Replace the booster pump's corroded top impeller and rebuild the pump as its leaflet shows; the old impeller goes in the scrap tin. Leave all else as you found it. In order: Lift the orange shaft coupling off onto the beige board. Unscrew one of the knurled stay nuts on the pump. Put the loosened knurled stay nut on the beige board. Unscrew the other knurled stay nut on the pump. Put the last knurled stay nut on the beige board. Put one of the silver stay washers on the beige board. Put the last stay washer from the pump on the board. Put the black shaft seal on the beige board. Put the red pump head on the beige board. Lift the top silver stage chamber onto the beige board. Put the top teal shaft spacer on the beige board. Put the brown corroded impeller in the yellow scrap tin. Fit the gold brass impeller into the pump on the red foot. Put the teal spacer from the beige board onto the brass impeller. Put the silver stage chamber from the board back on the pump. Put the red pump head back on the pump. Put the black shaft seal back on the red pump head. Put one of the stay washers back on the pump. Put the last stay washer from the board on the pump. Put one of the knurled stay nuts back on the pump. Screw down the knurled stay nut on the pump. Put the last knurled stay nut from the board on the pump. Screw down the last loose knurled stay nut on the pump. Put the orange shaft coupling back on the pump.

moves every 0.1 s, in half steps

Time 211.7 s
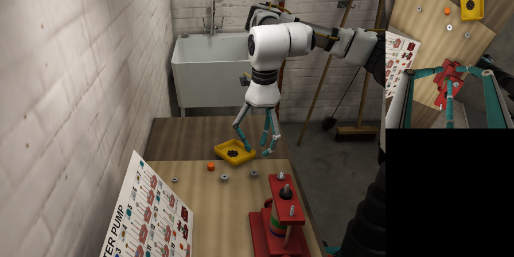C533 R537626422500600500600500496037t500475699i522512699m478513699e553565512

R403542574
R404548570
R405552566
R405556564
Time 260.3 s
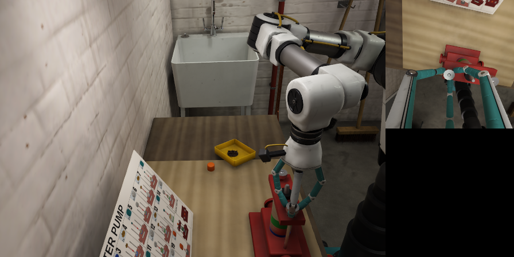C533 R549638379500600500545500589023t500481699i515508699m484509699e548563471

R504498499500634500500m513489495
R504500499500640500500e511464496
R503500496502642500500
R503500496502644500500
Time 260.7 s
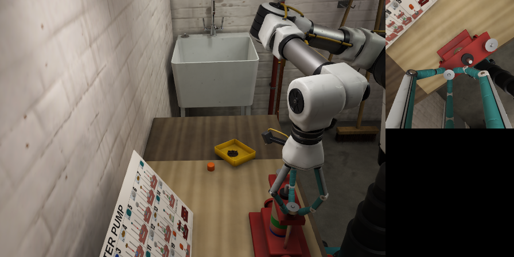C533 R550638378500600500597500526023t500481699i515508699m484509699e550556470

R503500496500644500500e516460490
R503500496500644500500
R503500496500642500500e520456491
R503500496500642500500
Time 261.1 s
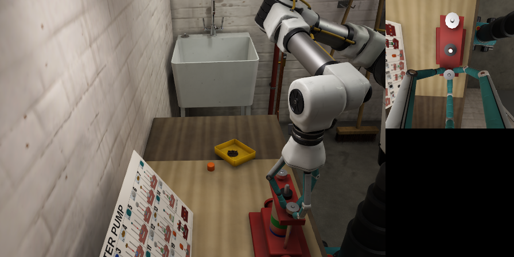C533 R550638378500600500582500442023t500481699i515508699m484510699e553549468

R501500496500642500500e522456487
R501500496500642500500
R501500496500644500500e529450482
R500500498500644500500m512488494
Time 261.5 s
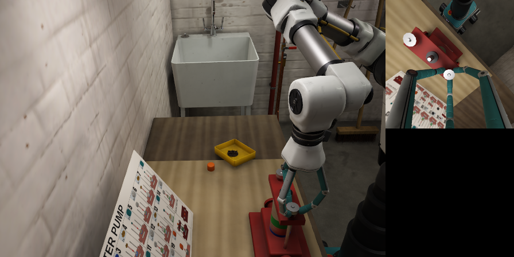C533 R549638378500600500509500400023t500481699i515508699m485509699e558541466

R500500498500644500500e536448477
R500500498500642500500
R500500498500642500500e543448470
R500500500500642500500
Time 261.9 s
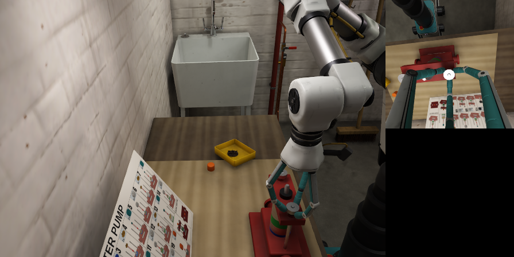C533 R549638378500600500430500429023t500481699i515508699m484509699e564532462

R500500500500642500500e550448463
R500500500500642500500e537464473
R500498500500642500500e519482485
R500500500500644500500e503498496
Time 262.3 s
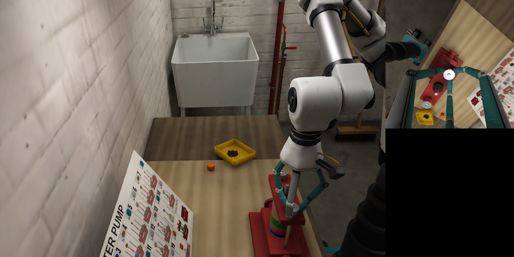C533 R549638378500600500400500508023t500481699i515508699m484509699e571525457

R500500500500644500500e498502500
R502500500502638500500e503498496
R502500500502616500500
R502500500502588500500
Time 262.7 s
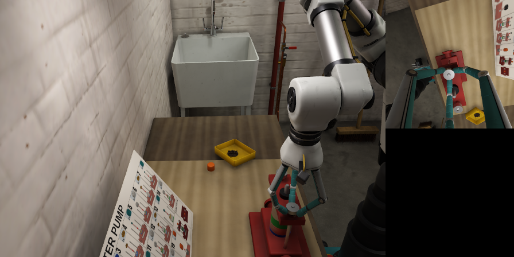C533 R549638378500600500435500576023t500481699i514507699m484509698e572524457

R502498498500552502500
R502498498
R502500498500506500500
hold
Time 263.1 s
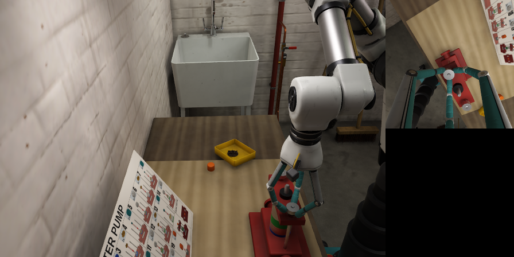C533 R549638378500600500448500586023t500481699i514508699m484509699e575522455

hold
Rt500510498i490493496m509491497
R502498498500496500500t500503499i496498499m503497499
R502498498500490500500t500499500i501500500m499500500
R504498499500476500500t500499500i501500500m499501500
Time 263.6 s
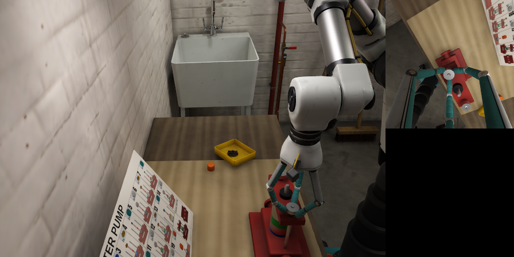C533 R549638378500600500446500584025t500479699i515508700m483509699e574522456

R504498499500446500500t500498500i502501500m499501500
R505498497500414500500t500498500i502501500m498501500e466532525
R502498498500386500500t500498500i502500500
R502498498500372500500t500500499e453548531
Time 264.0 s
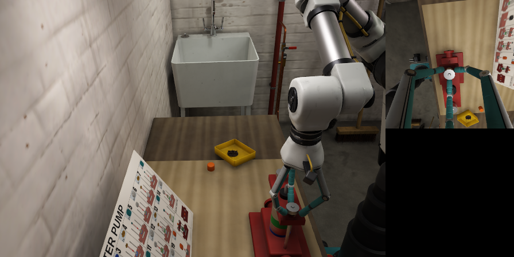C533 R549638378500600500415500553031t500477699i518510700m481510699e569527459

R502498498500364500500t500499500i504502500m499501500
R502498498500362500500e457552528
R502500498500362500500
R500498498500362500500m499501500e464552523
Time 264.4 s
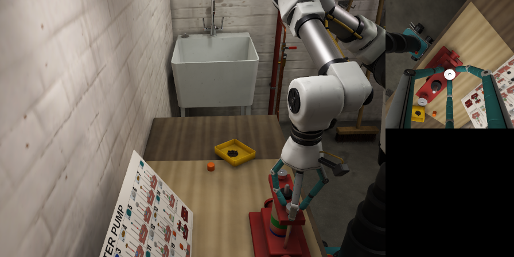C533 R549638378500600500402500483034t500476699i521512700m480511699e561536465

R502498498500362500500
R502498498500362500500e471548516
R502500498500362500500
R502498498500362500500e476548512
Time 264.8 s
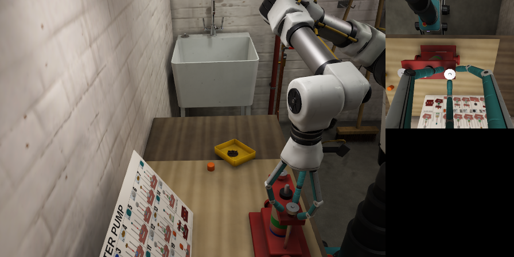C533 R549637378500600500457500410036t500476699i522512700m479512699e556545468

R502500498500362500500
R502498498500362500500e481544507
R502500498500362500500
R502498498500362500500e485538504
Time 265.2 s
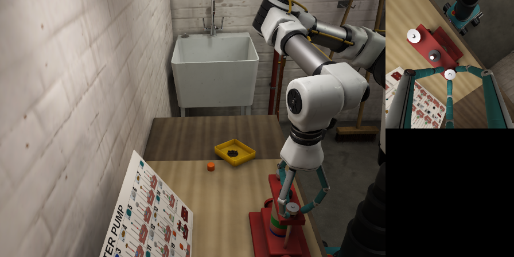C533 R549638378500600500538500408036t500476699i522512700m479512699e552553469

R502498498500362500500
R502498498500362502500e488536502
R503500496500360500500
R502500498500360502500e490534500
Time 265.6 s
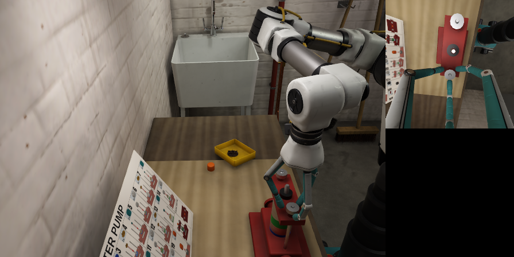C533 R549637378500600500594500467036t500476699i522512700m479512699e549560470

R502500498500362500500
R502498498500362500500e494526501
R502498498500362500500
R503498496500366500500
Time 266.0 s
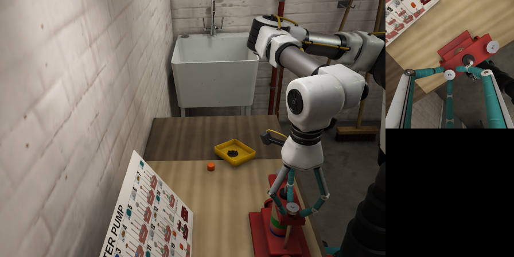C533 R549638378500600500587500549036t500476699i522512700m479512699e548565470

R502498498500386500500
R502498498500412500500e496516501
R502500498500448500500
hold
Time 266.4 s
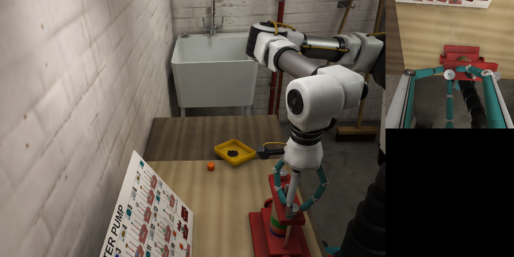C533 R549637378501600500546500589036t500476699i522512700m479512699e547569470

hold
hold
hold
R502498498500502502500t500504500i495497499m504498500
R502498498500506502500
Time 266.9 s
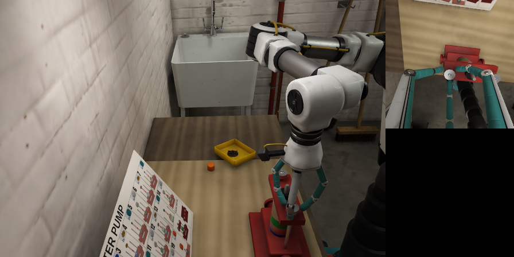C533 R549638378500600500544500590034t500477699i521511700m480511699e547569470

R502498498500510500500t500504500i495498500
R502498498500516500500t500504500i496498500m504498500
R502498498500532500500t500499500i496498500
R502500498500552500500t500501499i497499499m502499499
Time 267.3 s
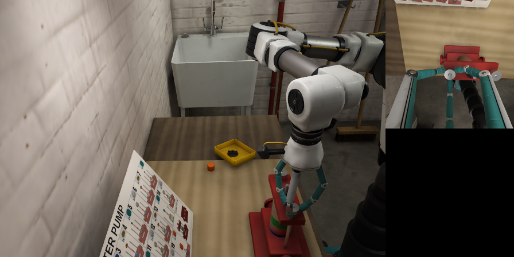C533 R549637378500600500550500587026t500480700i517509700m483510700e547568470

R502500498500586500500t500507498i491496497m507495497
R502500498500616500500t500512497i486494495m512492496e506472501
R502498498502636500500t500508498i488496496m509493497
R504498499500642500500m509492496
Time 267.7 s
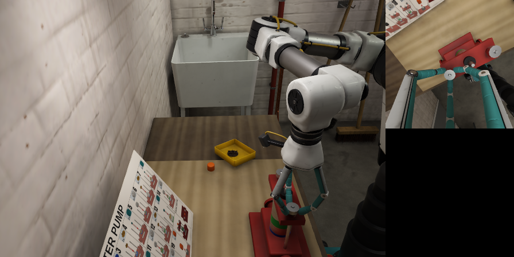C533 R549638378500600500592500539024t500482699i516507699m484511699e548564470

R503498496500644500500e508470499
R502498498500644500500i488497496
R503498496500644500500m509492497e511464494
R503498496500644500500
